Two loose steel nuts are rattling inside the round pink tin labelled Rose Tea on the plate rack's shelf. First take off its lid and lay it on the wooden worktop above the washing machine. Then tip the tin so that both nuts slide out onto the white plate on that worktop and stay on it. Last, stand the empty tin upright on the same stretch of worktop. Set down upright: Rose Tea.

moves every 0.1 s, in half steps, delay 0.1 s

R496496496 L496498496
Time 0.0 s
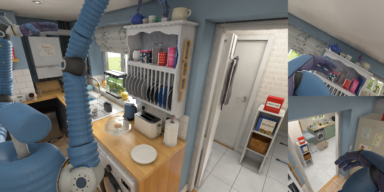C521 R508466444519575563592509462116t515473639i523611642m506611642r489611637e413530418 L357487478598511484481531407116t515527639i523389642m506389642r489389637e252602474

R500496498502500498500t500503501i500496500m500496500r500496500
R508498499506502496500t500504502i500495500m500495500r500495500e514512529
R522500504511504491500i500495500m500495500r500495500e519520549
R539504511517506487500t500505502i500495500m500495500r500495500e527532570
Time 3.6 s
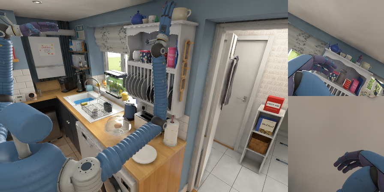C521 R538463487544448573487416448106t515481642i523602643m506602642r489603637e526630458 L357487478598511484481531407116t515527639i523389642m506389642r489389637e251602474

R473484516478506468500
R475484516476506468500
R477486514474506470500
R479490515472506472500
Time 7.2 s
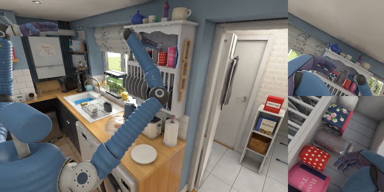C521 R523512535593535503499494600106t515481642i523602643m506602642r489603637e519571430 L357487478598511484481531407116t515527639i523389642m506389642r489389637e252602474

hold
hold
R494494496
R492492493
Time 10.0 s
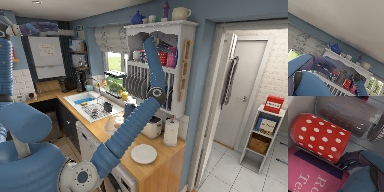C521 R559518548592536488515495599106t515481642i523602643m506602642r489603637e517574436 L357487478598511484481531407116t515527639i523389642m506389642r489389637e251602474

R508500497500504500500
hold
hold
hold
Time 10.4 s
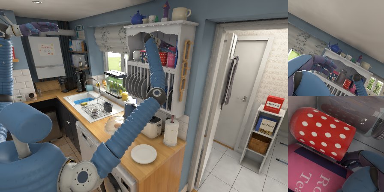C521 R561519548592536485518495598106t515481642i523602643m506602642r489603637e517574437 L357487478598511484481531407116t515527639i523389642m506389642r489389637e251602474

R496496496
hold
hold
Rt500502500i500494500m500492500r500492500
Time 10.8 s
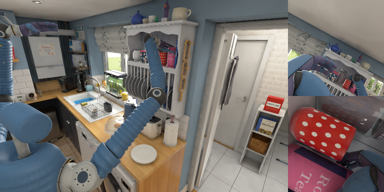C521 R561519548592536485518495598106t515481642i523602643m506602642r489603637e517574437 L357487478598511484481531407116t515527639i523389642m506389642r489389637e251602474

Rt500503501i502490501m500490500r499490501
Ri502490501m500490500r499490500
Rt500502501i501490500m500492500r500490500
Rt500503501i500490500m500492500r500490500
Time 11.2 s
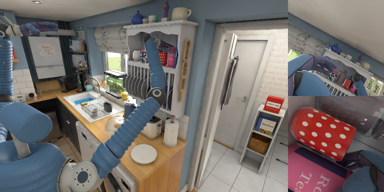C521 R561519548592536485518495598093t515483642i525592643m506591642r489592638e517574437 L357487478598511484481531407116t515527639i523389642m506389642r489389637e251602474

Ri499490499m500493500r500490499
Ri499490499m500493500r500490499
Rt500503500i499490499m501493500r501490499
Rt500503500i499490499m501493500r501491499
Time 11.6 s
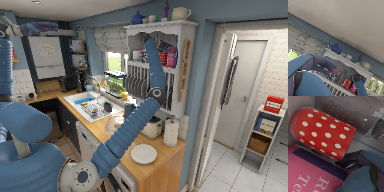C521 R561519548592536485518495598090t515479641i524585643m506584643r489583637e517574437 L357487478598511484481531407116t515527639i523389642m506389642r489389637e251602474

Rt500504500r501491498
hold
Rt500508502
hold
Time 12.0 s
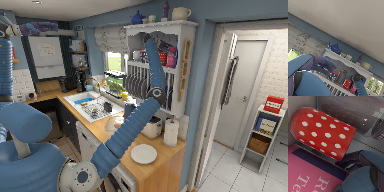C521 R561519548592536485518495598098t515471636i524584643m507583643r489582637e517574437 L357487478598511484481531407116t515527639i523389642m506389642r489389637e251602474

R494494496
R494490496
R491486491
R487480487
